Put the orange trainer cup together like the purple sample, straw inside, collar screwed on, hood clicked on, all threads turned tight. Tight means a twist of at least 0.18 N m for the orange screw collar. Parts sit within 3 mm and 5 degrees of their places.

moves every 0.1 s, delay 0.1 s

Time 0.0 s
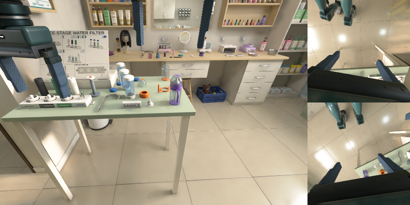C532 R506511327500600501403500524110e544482266 L437534321499600501403499523110e387496267 E514531

hold
R500498500 L500498500
R500494500e500494500 L500494500e500494500
R500488500e501486500 L500488500e500487500
R500482500e501481500 L500483500e499482500
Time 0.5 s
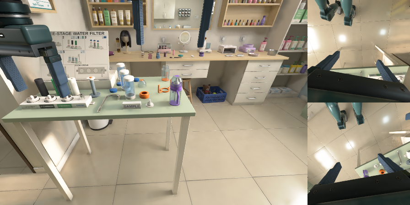C532 R506511326500600501403500524110e544482266 L437534321499600501403499523110e387496267 E514531

R500478500e499480500 L500478500e500479500
R500474500e497481502 L500473500e502477499
R500476500e498481501 L500476500e501478499
R500480500e499480500 L500480500e500480500
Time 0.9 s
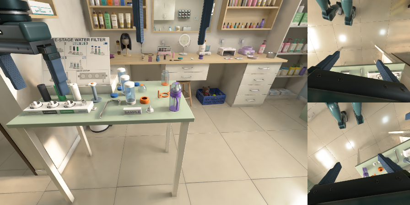C532 R506510326500600501403500524110e544482267 L437532321499600501403499523110e387495266 E514531

R500480500e500480500 L500481500e500480500
R500480500e500480500 L500480500e500480500
R500480500e500480500 L500479500e500480500
R500481500e500480500 L500481500e500481500
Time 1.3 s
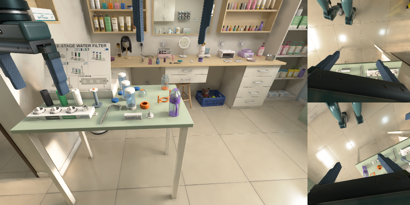C532 R506510326500600501403500524110e543482267 L437532321499600501403499523110e387495266 E514531

R500481500e500481500 L500482500e500481500
R500481500e500481500 L500481500e500481500
R500481500e500481500 L500480500e500481500
R500482500e500480500 L500482500e500481500
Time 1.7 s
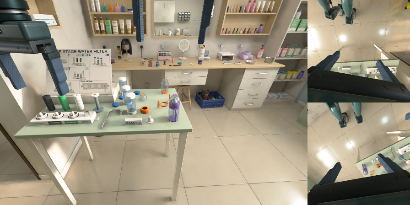C532 R506510326500600501403500524110e544482267 L437532321499600501403499523110e387495266 E514531

R500481500e500480500 L500481500e500480500
R500480500e500480500 L500481500e500480500
R500481500e501480500 L500481500e500481500
R500484500e502479499 L500484500e499482501
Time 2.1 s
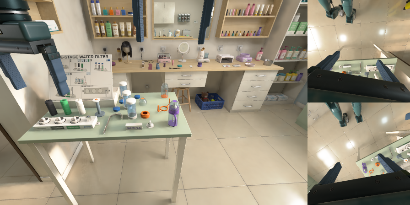C532 R506510326500600501403500524110e544483266 L437533321499600501403499523110e387497266 E514531

R500489500e503481498 L500489500e498486501
Re502490499
hold
hold
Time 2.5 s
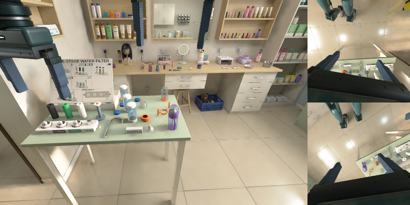C532 R506512326500600501403500524110e545482266 L437535321499600501403499523110e387496267 E514531

hold
hold
hold
B507502507
B519507519
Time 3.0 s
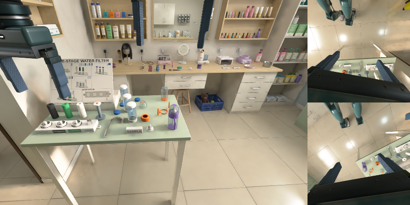C531 R506511326500600501403499524110e544482267 L437534321499600501403499523110e387496267 E514531

B532512533
B543516544
B550519552
B554521556
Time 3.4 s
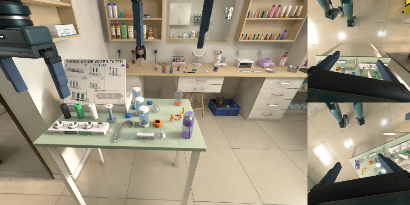C532 R506511326500600501403500524110e544482266 L437534321499600501403499523110e387496267 E514531

B553521556
B548519551
B540516542
B528511530
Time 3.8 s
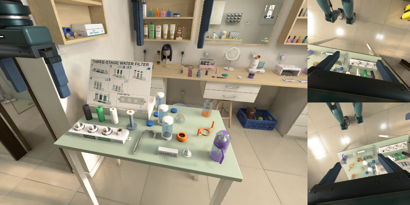C532 R506512326500600500403500524110e545482265 L437534321500600501403499523110e387496266 E514531

B515505516
B507501508
B513500513
B527501527
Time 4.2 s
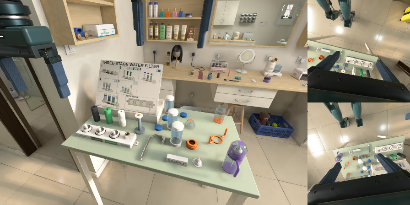C531 R506511326500600501403500524110e544482267 L437534321499600501403499523110e387496268 E514531

B542502540
B552502550
B558503555
B558503556
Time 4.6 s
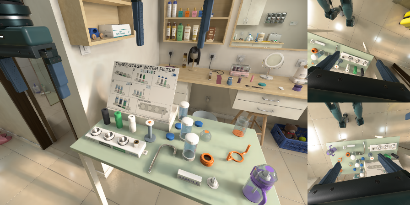C532 R506511326500600501403500524110e544482266 L437534321499600501403499523110e387496267 E514531

B554503553
B546503546
B535502534
B521501520
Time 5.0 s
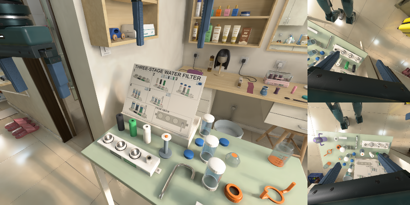C532 R506512326500600500403500524110e544482265 L437534321500600501403499523110e387496266 E514531

hold
hold
B500500500
E488507
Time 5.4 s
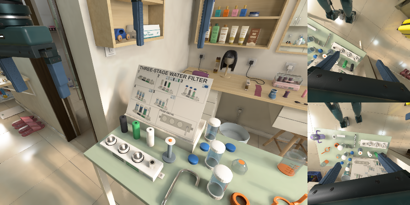C531 R506511326500600501403500524110e544482267 L437534321499600501403499523110e387496267 E514531

E461522
E429541
E405555
E398559
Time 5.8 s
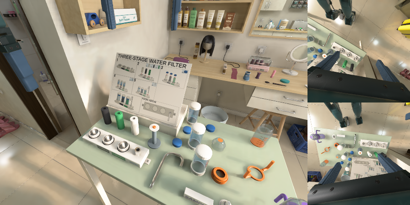C540 R482508326500600501400500500110e534479277 L416531304499600501400499498110e381493239 E500539

E411551
E442533
hold
hold
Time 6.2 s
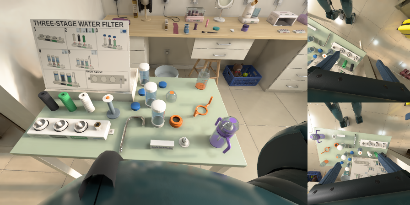C550 R454505318499600501405500469110e518476287 L398528277499600500405499468110e384490204 E482549

hold
hold
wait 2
R506506505500501500460
R514513511500503500460e521497513
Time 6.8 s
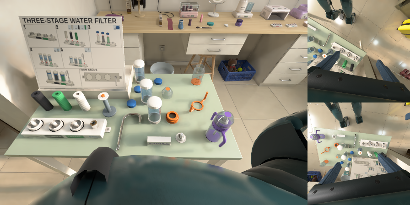C550 R453506318499600501405500468110e519475288 L397528276499600500406499467110e385490203 E481550

R526521520500506500460e534498524
R535529527499508500463e541497523
R540533530499508500500e542499522
R541534530500509500500e542505524
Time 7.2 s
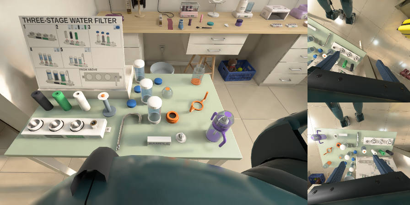C550 R466516328499600500403499477074e536474298 L397528276499600500406499467110e385490203 E481550

R541535531500509500500e540511524
R542536531500509499500e538515524
R542535531500509499500e537517523
R541535531500509500500e536520521
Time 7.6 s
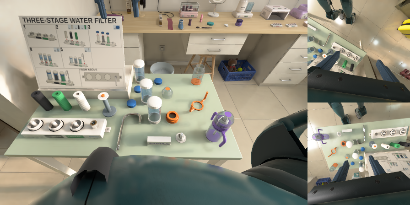C550 R484532342500600500400500491060e554480309 L397528276499600500406499467110e385490203 E481550

R541535531500509500500e535526521
R541535531500509499500e533528519
R540535531500509500500e531530517
R540535530500508500500
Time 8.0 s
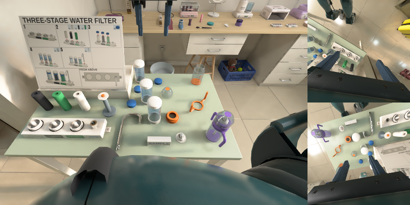C550 R504549358499600500400499507060e568492317 L397528276499600500406499467110e385490203 E481550

R541535531500508499500e526528511
R541534531500509499500e523528510
R541535531500509500500e521528507
R541535531500509500500e518529506
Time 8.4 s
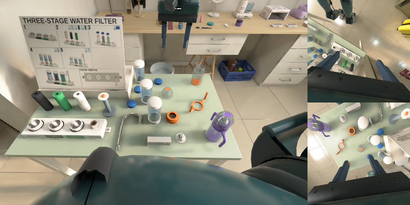C550 R523565372500600500402500520060e579505322 L397528276499600500406499467110e385490203 E481550

R541534532500509500500
R541534532501509500500
R541535531501509500500
R540534531501509500500
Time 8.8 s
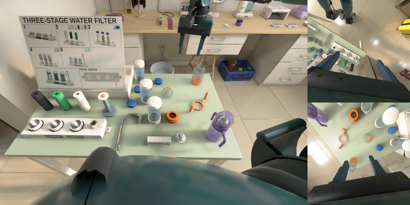C550 R539578384499600500405500532060e583516324 L397528276499600500406499467110e385490203 E481550

R539533531501508499500
R536531529500508499500
R527523522500506500500
R516514514501504500500
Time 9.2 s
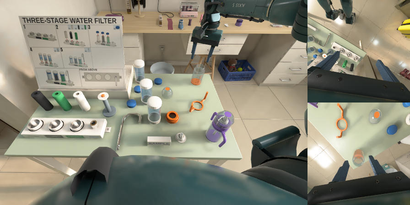C550 R556593397500600499410501544060e580526328 L397528276499600500406499467110e385490203 E481550

R506506507
hold
hold
hold
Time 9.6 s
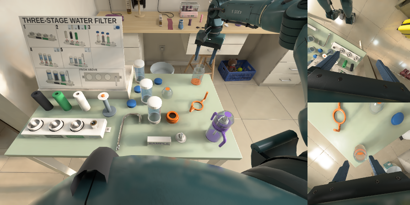C550 R558595400500600500411500546060e579528329 L397528276499600500406499467110e385490203 E481550

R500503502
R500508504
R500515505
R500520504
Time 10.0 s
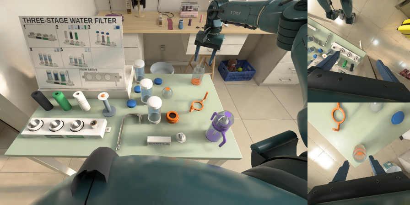C550 R558598401500600500411500546060e577530330 L397528276499600500406499467110e385490203 E481550

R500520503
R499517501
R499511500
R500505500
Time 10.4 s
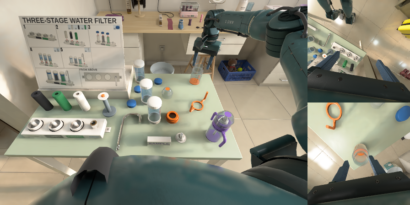C550 R558606402500600500411500546060e575534330 L397528276499600500406499467110e385490203 E481550

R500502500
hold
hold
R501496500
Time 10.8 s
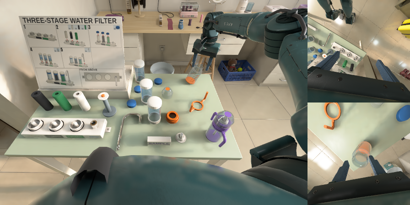C550 R558606402500600500411500546060e575534331 L397528276499600500406499467110e385490203 E481550

R501490500
R500482500
R500476500
R500478500
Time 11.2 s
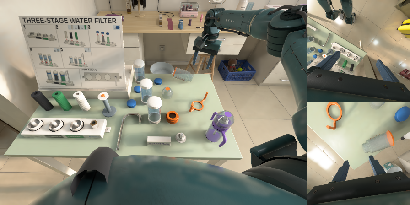C550 R558601402500600500411500546060e576531330 L397528276499600500406499467110e385490203 E481550

R500486500
R500494500
hold
hold
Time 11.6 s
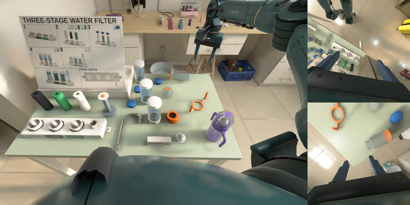C550 R558595402500600500411500546060e576529330 L397528276499600500406499467110e385490203 E481550

hold
R498501500499504502526
R496503500498508504500
R492506501497514508500
R488509502496521511500
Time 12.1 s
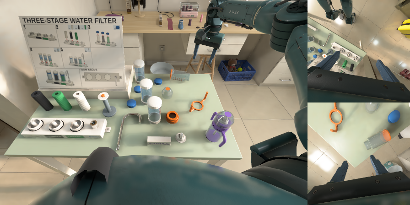C550 R557596402495600498416497554076e575531330 L397528276499600500406499467110e385490203 E481550

R487510502495524512500
R487510502494525513500
R486510502494526514500
R486510502494526514500
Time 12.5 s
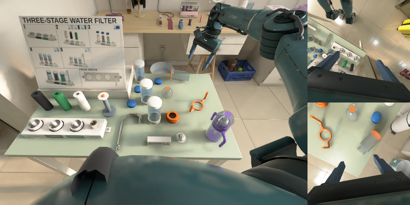C550 R551601403475597495443489581086e573538331 L397528276499600500406499467110e385490203 E481550

R487510503495526513500
R487510504495526513500
R487510504494526513500
R488510504494526513500
